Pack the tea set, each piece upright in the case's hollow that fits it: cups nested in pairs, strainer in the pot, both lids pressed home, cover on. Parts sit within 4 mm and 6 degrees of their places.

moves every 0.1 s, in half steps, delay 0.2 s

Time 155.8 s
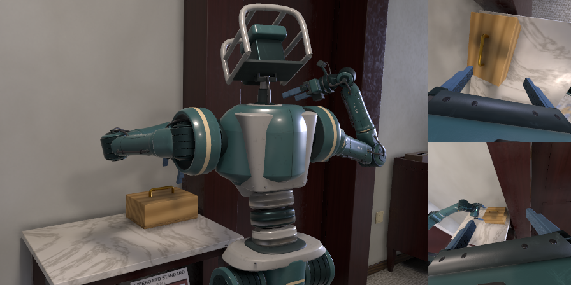C508 R573508643420535550556511582110e645558618 L461586650482591538553542426109e424546571

hold
hold
hold
hold
hold
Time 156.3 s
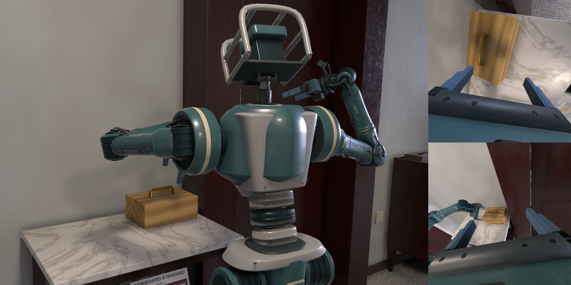C508 R573508643421535550556511582110e645558618 L461585649482591538553541426110e425546571

hold
hold
hold
hold
hold
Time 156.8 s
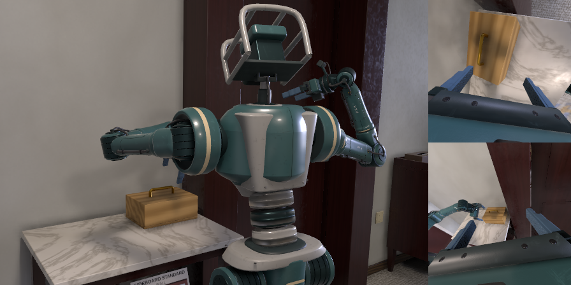C508 R573508643421535550556511582110e645558618 L461585650482591538553541426110e425546571

done
